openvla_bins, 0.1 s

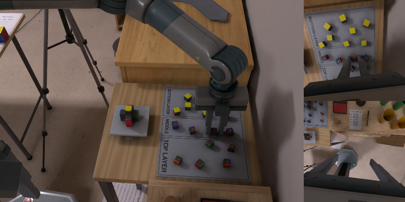R -191 187 386, 5 64 77, -17 76 -62, 128. L 183 83 858, 5 64 77, 100 0 -7, 26. Base. Camera 1603, -5 -64 -77

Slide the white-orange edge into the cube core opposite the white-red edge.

128 128 128 128 128 128 255 128 128 128 128 127 127 24 128 128 128
